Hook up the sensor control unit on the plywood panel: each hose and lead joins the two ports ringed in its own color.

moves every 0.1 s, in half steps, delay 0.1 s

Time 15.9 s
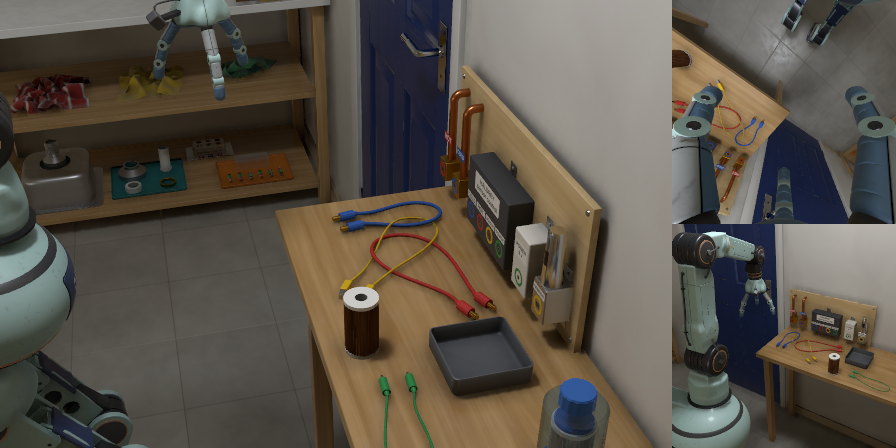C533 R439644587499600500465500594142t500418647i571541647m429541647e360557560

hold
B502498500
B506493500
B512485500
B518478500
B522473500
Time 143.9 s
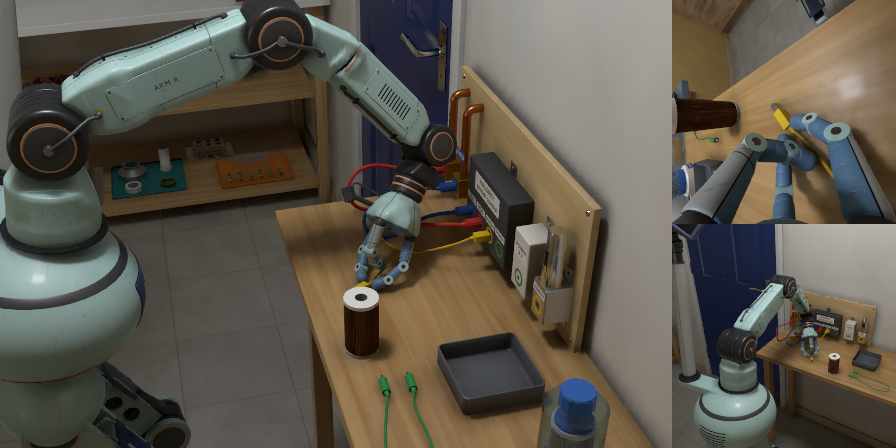C533 R502726555455571445544571555024t500526611i514508647m485509647e469622575

R500508500
Ri501502499m500501500
Ri501504499m500503500
Ri502505499m499504500
Ri502506501m499506501
Ri502507503m498507502
Ri503507504m498508503
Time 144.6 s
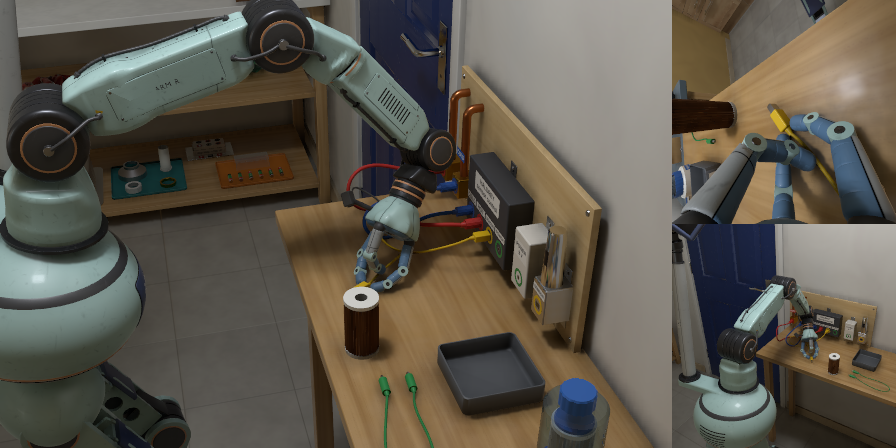C533 R502728555456571445544571555023t500526611i515508645m485508646e469623575

hold
Ri490494499m510494499
Ri490493500m511493500
Ri490492500
Ri490493499m511494498
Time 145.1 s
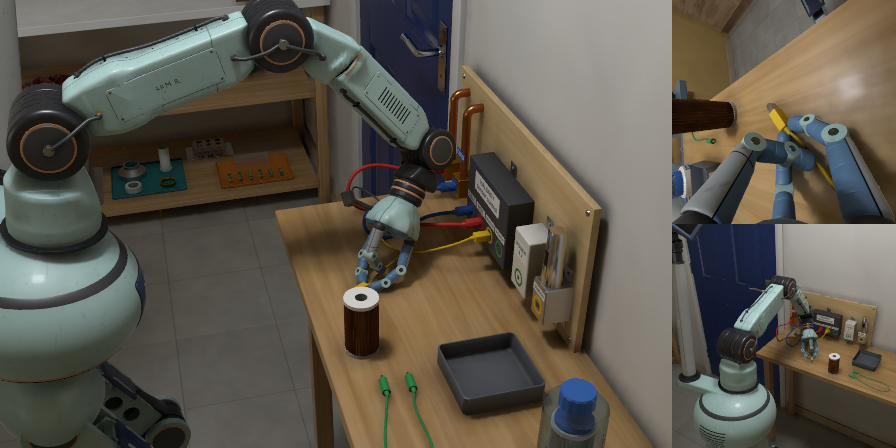C533 R502728555456571445544571555016t500526611i510506647m490505647e469623575

Ri485493495m516494494
Ri483494491m519496490
Ri484498490m518500490
hold
Rt500500499i498506497m502506497
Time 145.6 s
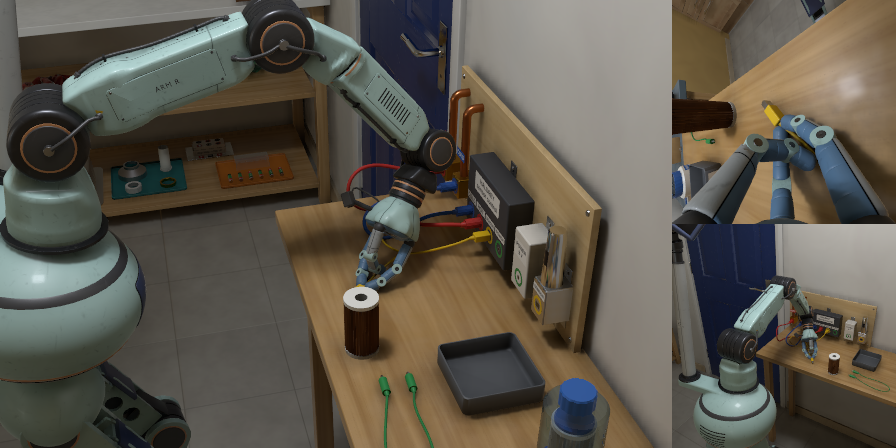C533 R502728555456571445544571555012t500526611i508500648m492500648e469623575

Ri498509497m501510498
Ri496510497m501512498
Ri492506494m505508495
Rt500500501i488501494m508503495
Ri485496494m512497495
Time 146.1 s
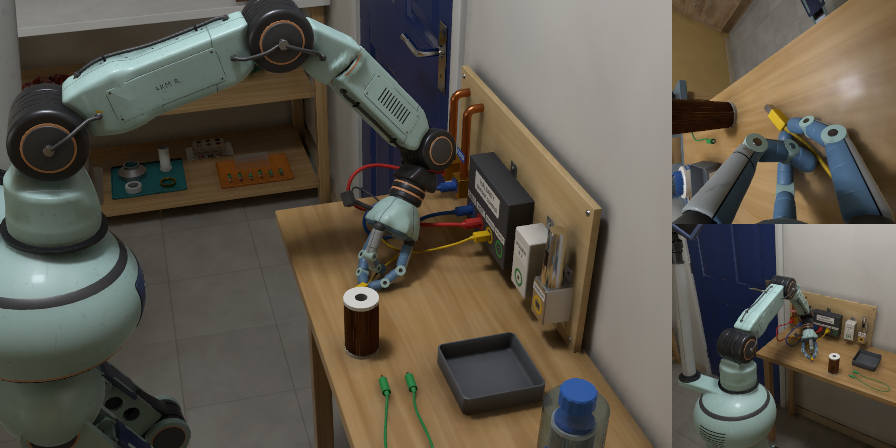C533 R502727555456571445544571555018t500526610i509508645m491508645e469623575

Ri487493497m513493498
R500496500i490492499m510492499
R499488498i491490498m510492499
R500474500i487489495m513492497
R500458500i485491492m517493493
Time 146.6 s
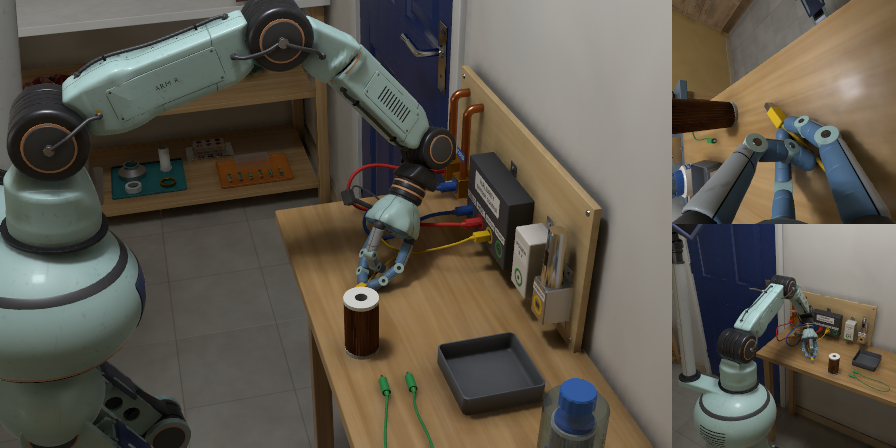C533 R502726555456571445544571555013t500526611i508503648m491503648e469622575

R500446500
R499442498
R500442500
R500444500i500514499m496515500
R500458500i502522500m498521500
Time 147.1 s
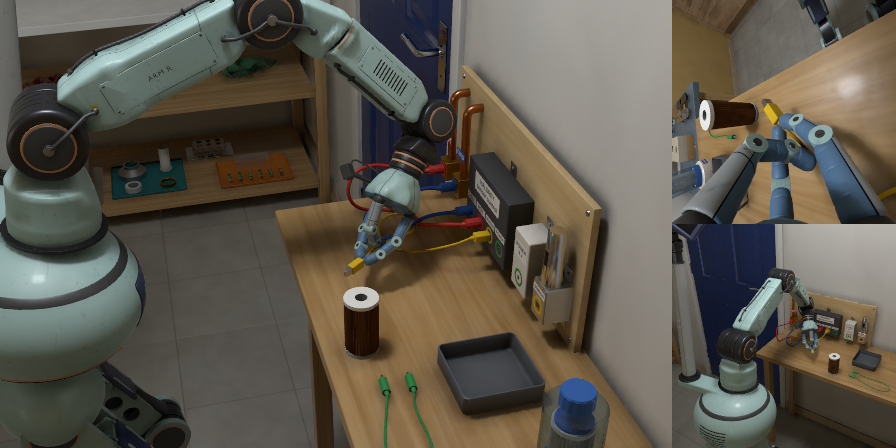C533 R502713555456571445544571555012t500526611i508497648m493497649e465612574

R500472500i501524499m499524499
R500486500i499516496m500516496
Ri496501495m502503496
R500500500i496494496m502495497
hold
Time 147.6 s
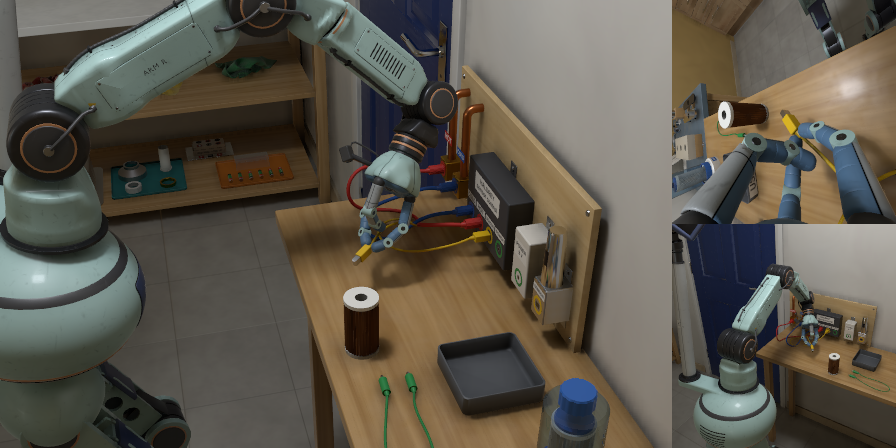C533 R502706555456571445544571555034t500526611i509522646m490522646e463608573

hold
hold
R503500498498496501500
R507498496494488501500
R510496494490476504500
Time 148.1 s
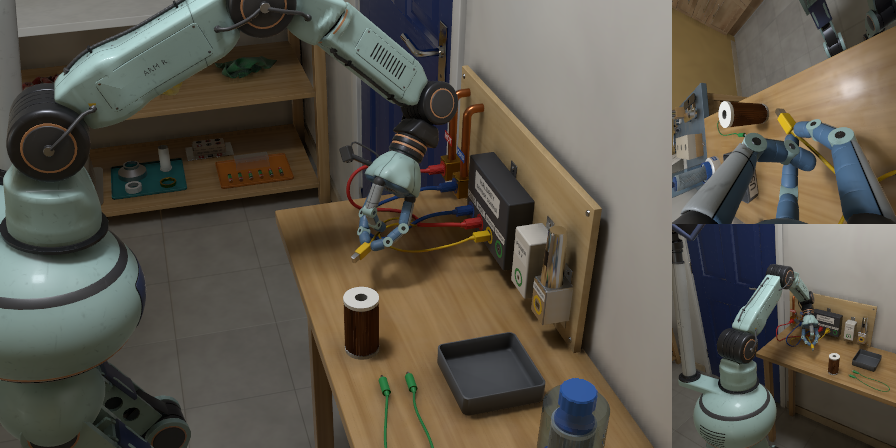C533 R502706555456570444543571555027t500526611i509517645m490517646e463608573

R515494490488466507500
R521492484481456512500
R526492481476448515500
R528492480472442520500
R528492480472442523500
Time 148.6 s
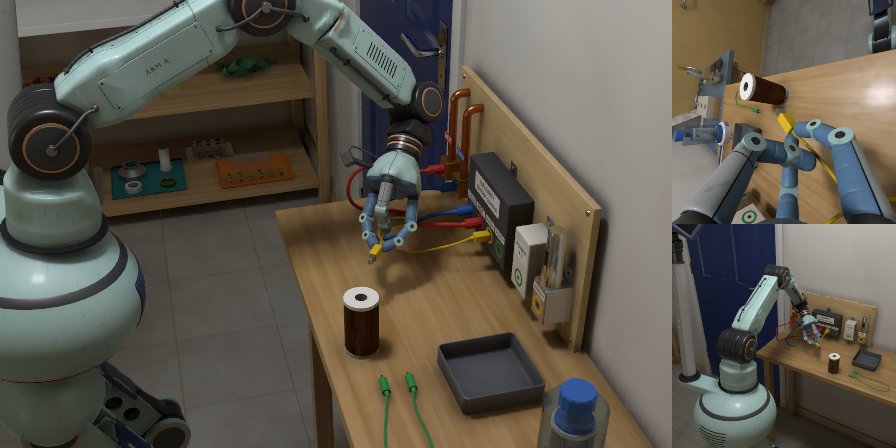C533 R508704551473558423517582555027t500526611i509517645m490517646e462610579

R528494480470444524500
R528496480468444527500
R528498477467446530500
R528500477468448532500
R527504479468452532500
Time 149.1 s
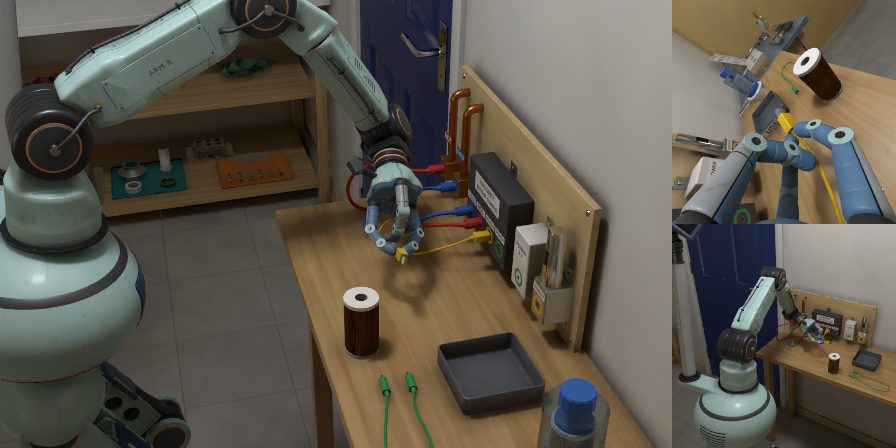C533 R516701545509531405472592527027t500526611i509517645m490517646e462613584

R526506477468454532500
R526504474467454535500
R526502474469456534500
R526504474471458532500
R526504474471460532500
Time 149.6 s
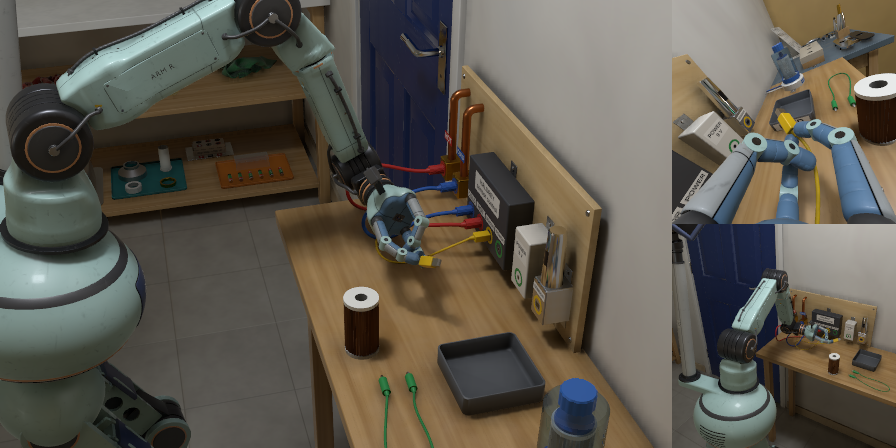C533 R525702538543512410442579483027t500526611i509517645m490517646e464615582

R526502474471462530500
R528502473473464529500
R529504470473464529500
R530506469472464527500
R533508465471462525500
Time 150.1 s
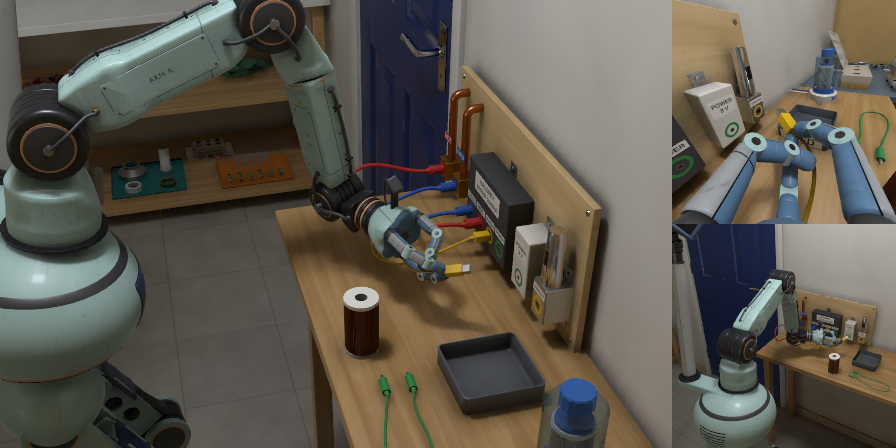C533 R533703532569507428436551443027t500526611i509517645m490517646e467615572

R538512462468460525500
R541518460469460522500
R542524462470462519500
R540528470474466514500
R538530478478472509500
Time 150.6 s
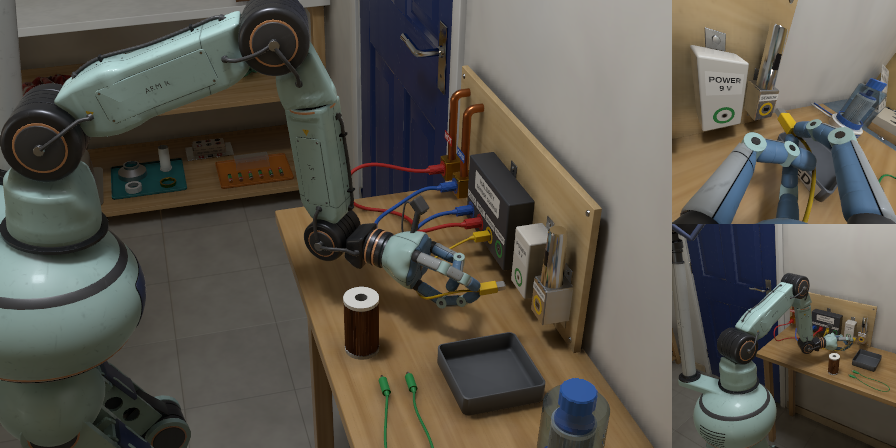C533 R544707523588508454453518413027t500526611i509517645m490517646e470617555

R530530488484480505500
R523524495491486501500
R516516499496492500500
R509510499497496499500
R504506500
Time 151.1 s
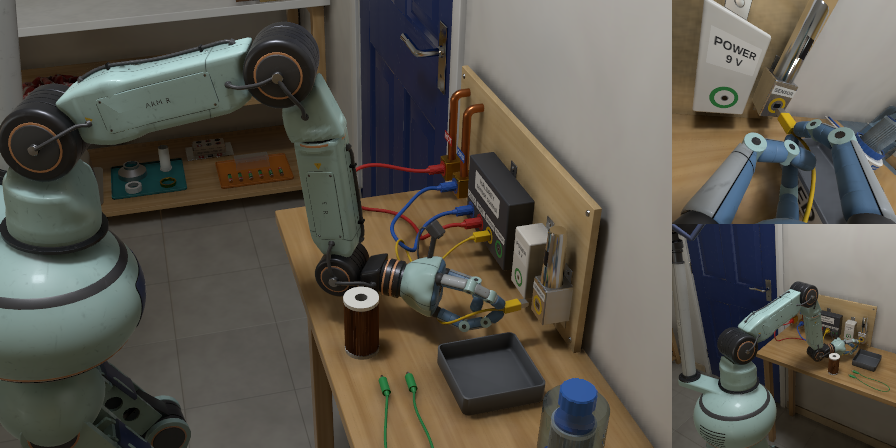C533 R551714520595507468468504405027t500526611i509517645m490517646e473625547

hold
hold
hold
hold
R504498500501504502500
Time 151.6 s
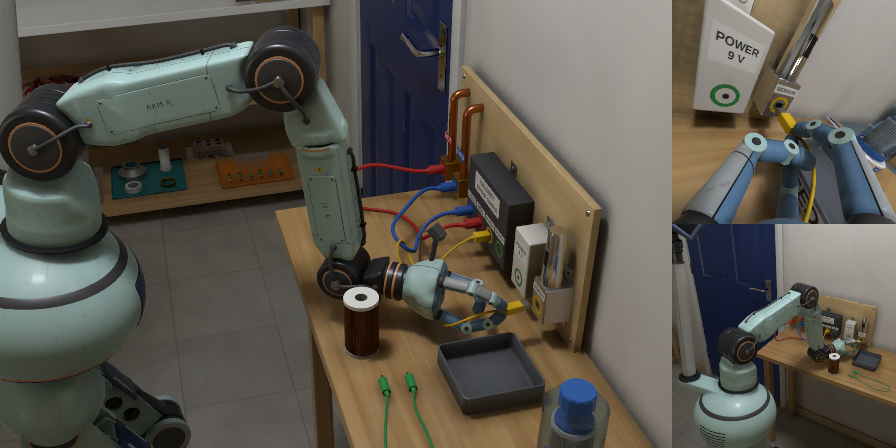C533 R552715520595506469469504405027t500525611i509517645m490517646e473626546

R507496500503508505500
R509496499503510505500
R507496500503510505500
R504500500
hold
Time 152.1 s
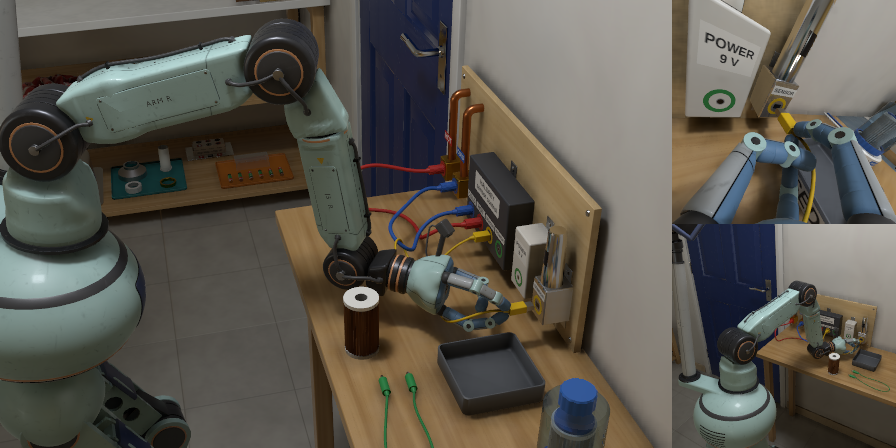C533 R553714520592510463462505408027t500526611i509517645m490517646e472624549

hold
hold
hold
R504500502
R507498503
R508498502
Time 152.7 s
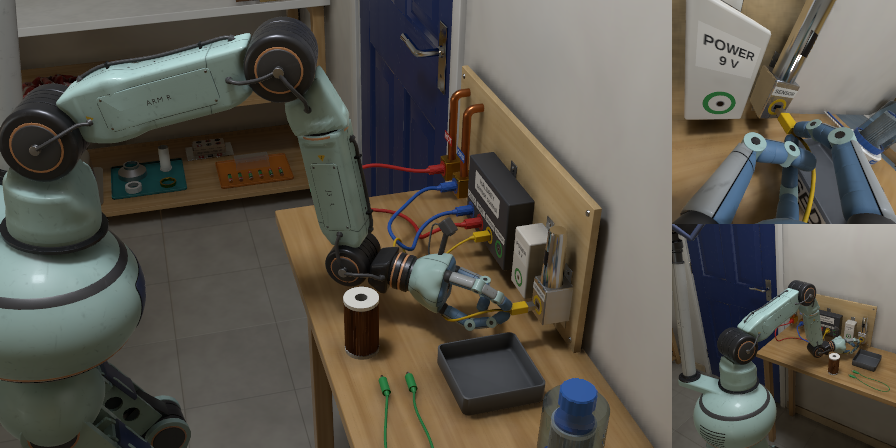C533 R554714520592511462461505408027t500526611i509517645m490517646e472624549

R508500502500500500500
R508500502
R507500500
hold
R503500501
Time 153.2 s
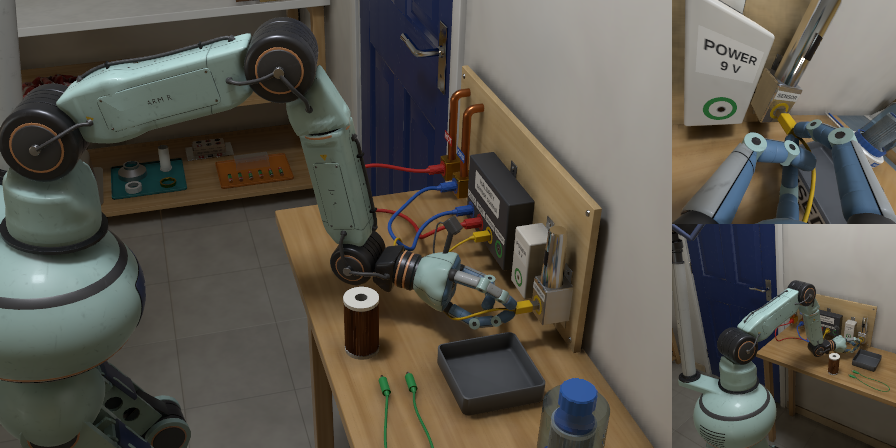C533 R556714521592511462461505408027t500526611i509517645m490517646e473624550

hold
hold
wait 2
R504500502
R507500503
R512500504
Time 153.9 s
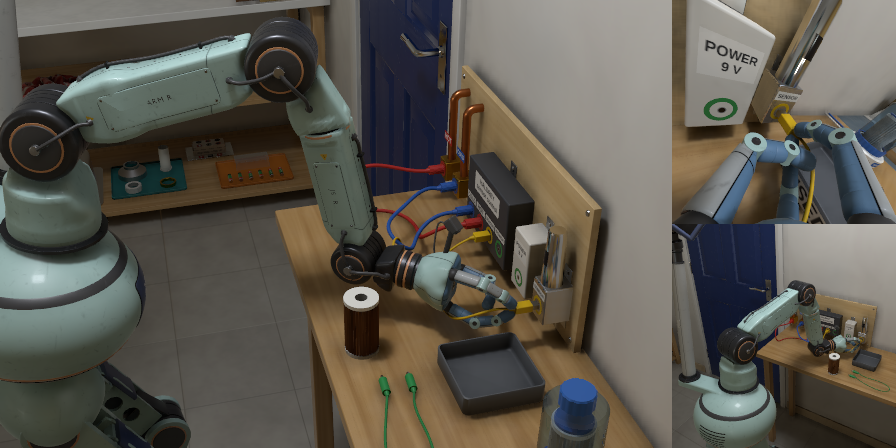C533 R556714521592511462461505408028t500526611i509518645m490518646e473624550

R517500504
R518500505
R520500509
R520500509m503496499
R521498511
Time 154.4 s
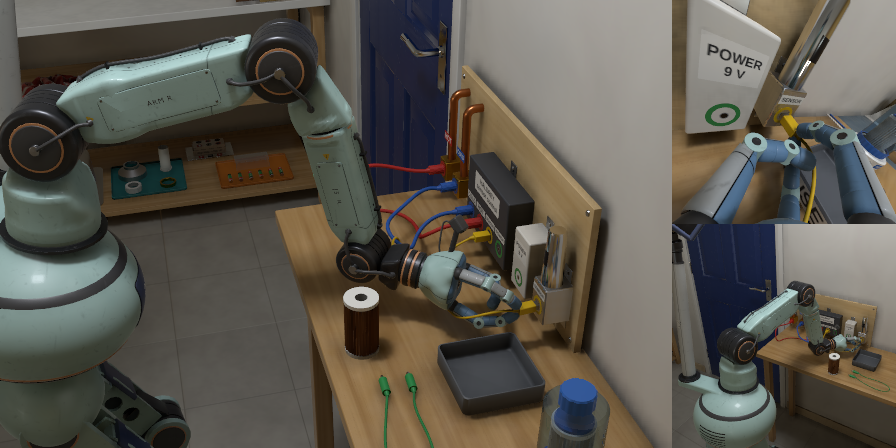C533 R558714522591511461460505408032t500526611i509520645m489522646e473625551

Rm504492498
Ri496497499m504489499
Ri497498499
hold
hold
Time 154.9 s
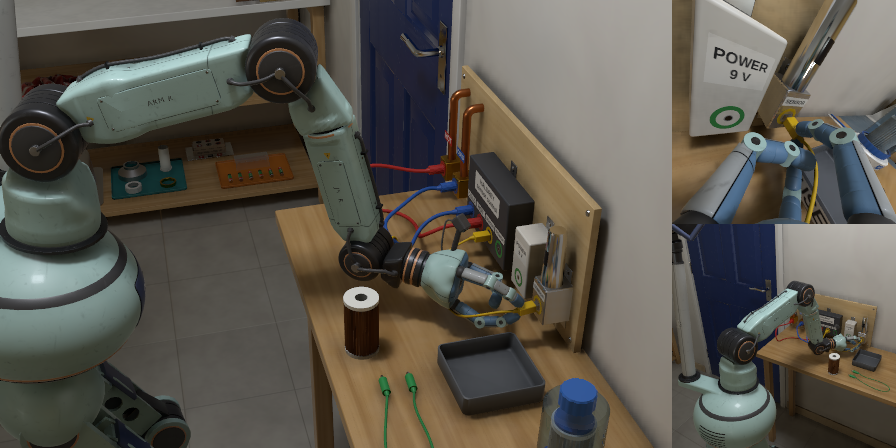C533 R559714522591512461460505408034t500526611i510519646m488525646e473625552

hold
R517494504
R518492503
R519492504
R520494506
R521494508
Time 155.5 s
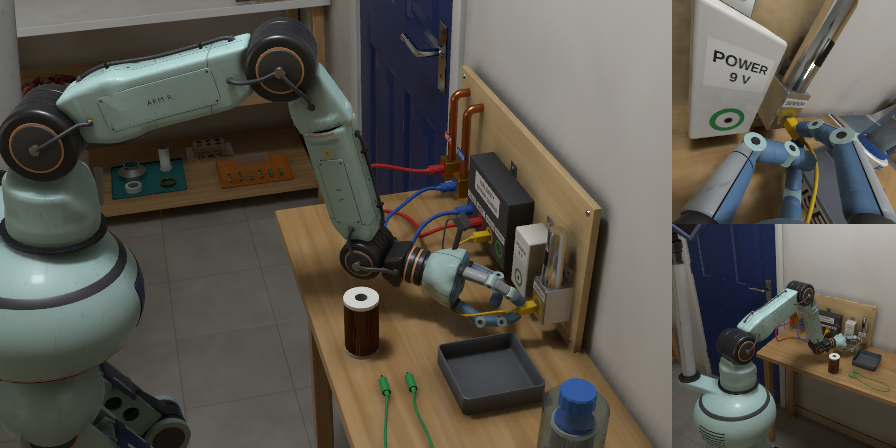C533 R559714523591512460460505409035t500526611i510519646m488526646e473625552

R522494510
hold
Ri497499499m507493498
Ri497498499m507499498
Rm507501498
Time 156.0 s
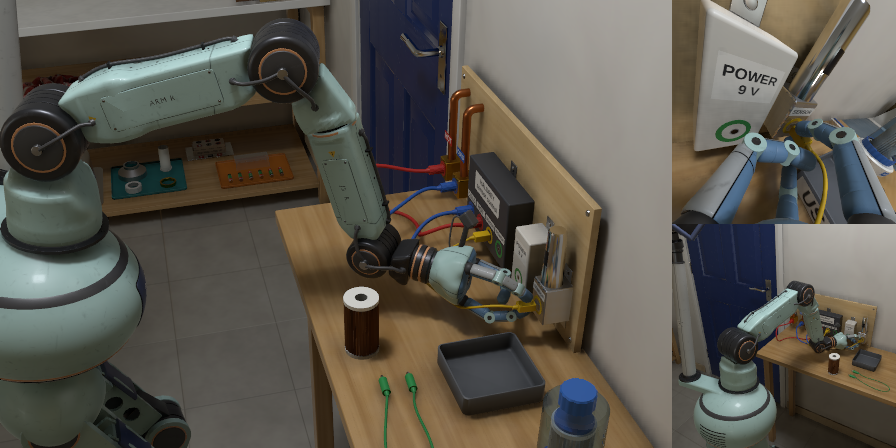C533 R562714524592511462461505408031t500526611i511518646m485518647e473625552

Ri497497499m507501498
Rm507501498
Ri497496498m507502498
hold
R499498498
R494500494
R487500491
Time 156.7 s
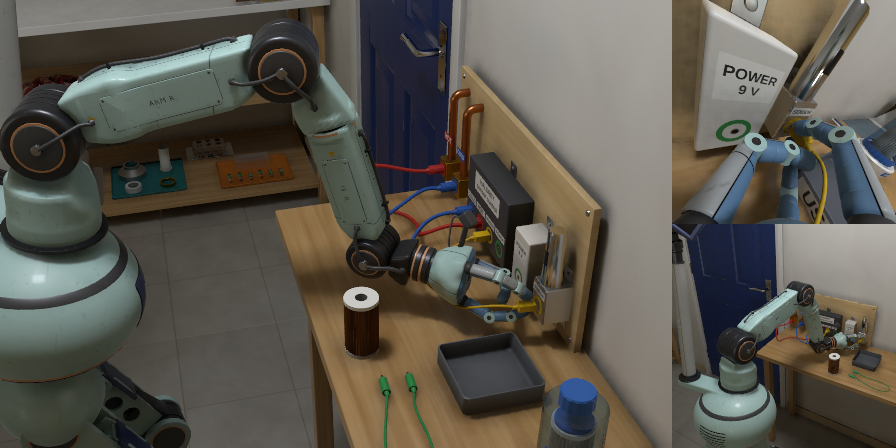C533 R562713524592511462461505408030t500526611i511515645m485519648e473625552

R484502489
R482502490
R482502490
R483502492
R487504494
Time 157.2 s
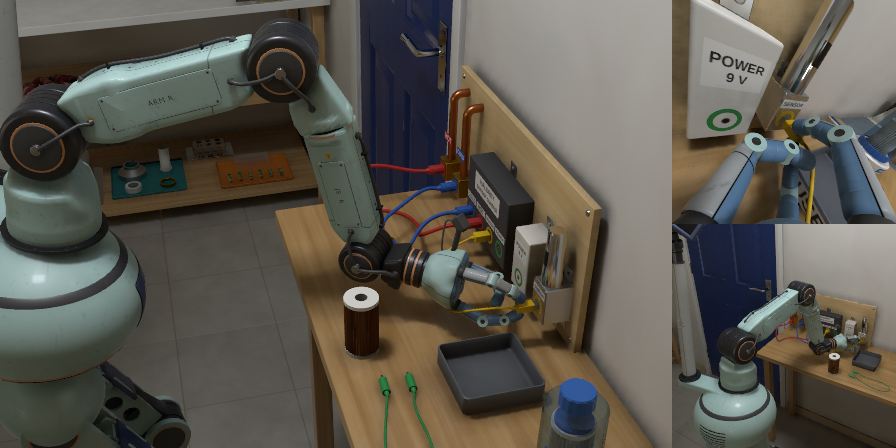C533 R559714522592511462462505408029t500525612i511513645m486520648e473624550

R494502499
hold
hold
hold
Ri506503500m497489499
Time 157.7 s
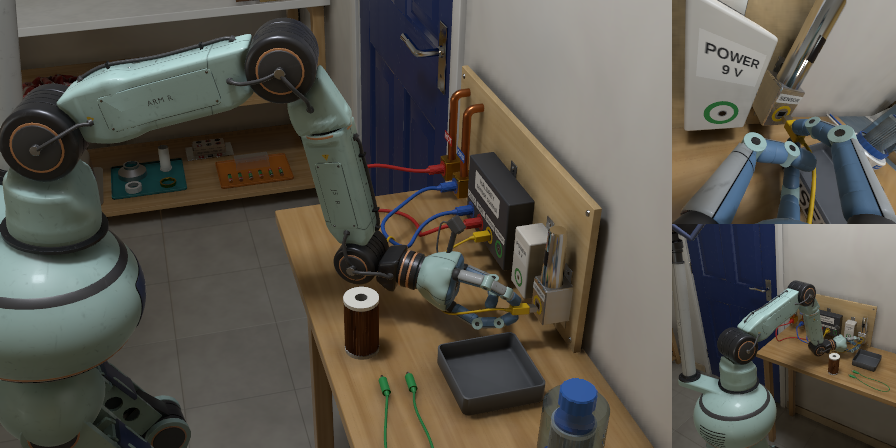C533 R557714521592511462461505408030t500526611i511513645m487522648e473624550

Ri510506499m493481496
Ri512507498m492482495
Ri506504499m494489497
Ri500498501m499502501
Ri497494502m502507503
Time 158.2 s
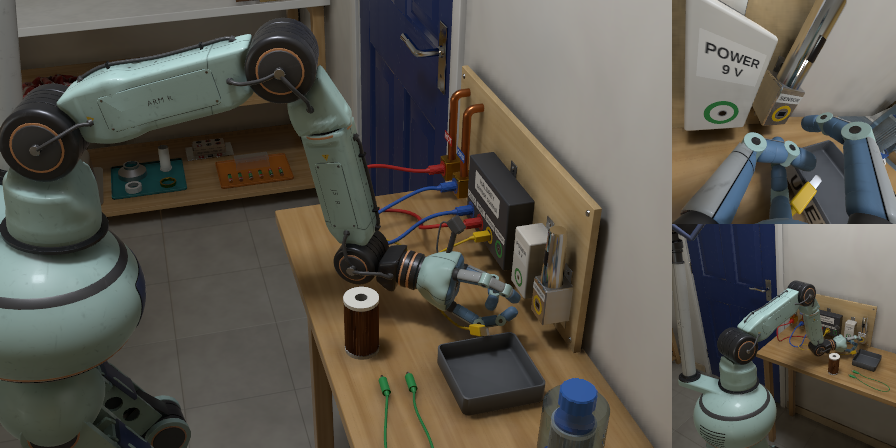C533 R557714521592511462461505408035t500526611i521519643m479502643e473624550

Ri497493503m503507503
Ri498495502
Ri499497501
Ri499498500m501501500
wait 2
Ri497497500m503498500
